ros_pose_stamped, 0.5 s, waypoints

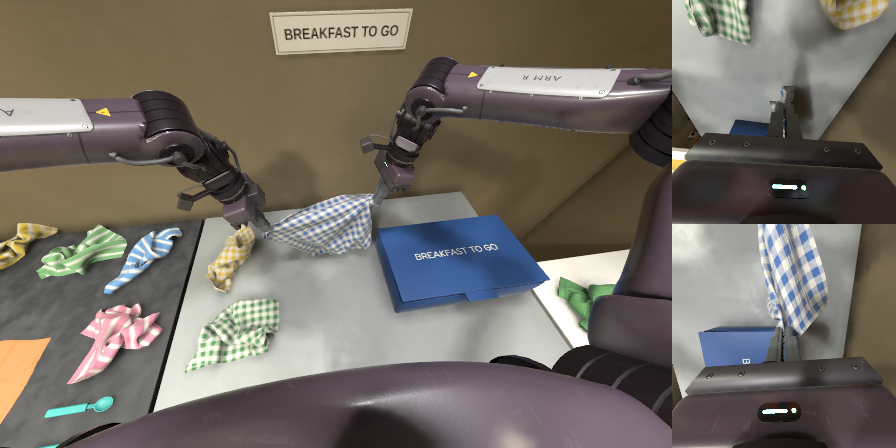R 531 -178 237, -2 26 -97, 100 8 0, 2. L 481 114 237, 2 -25 -97, 100 9 0, 2. Base. Head -8 52. Camera 131 -11 667, 61 -9 -79, -14 -99 0
right_pose: {position: {x: 0.5310, y: -0.1781, z: 0.2373}, orientation: {x: -0.672, y: -0.729, z: -0.087, w: 0.097}}
right_gripper: {position: 0.0022}
left_pose: {position: {x: 0.4812, y: 0.1136, z: 0.2366}, orientation: {x: 0.670, y: 0.732, z: -0.088, w: 0.093}}
left_gripper: {position: 0.0020}
base: {forward: 0.0000, left: 0.0000, turn_left: 0.000}
head: {pan: -0.139, tilt: 0.906}

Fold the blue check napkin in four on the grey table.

right_pose: {position: {x: 0.5079, y: -0.1730, z: 0.1954}, orientation: {x: -0.642, y: -0.760, z: -0.072, w: 0.076}}
right_gripper: {position: 0.0045}
left_pose: {position: {x: 0.4368, y: 0.1125, z: 0.1942}, orientation: {x: 0.638, y: 0.763, z: -0.071, w: 0.075}}
left_gripper: {position: 0.0038}
base: {forward: -0.0001, left: 0.0000, turn_left: 0.000}
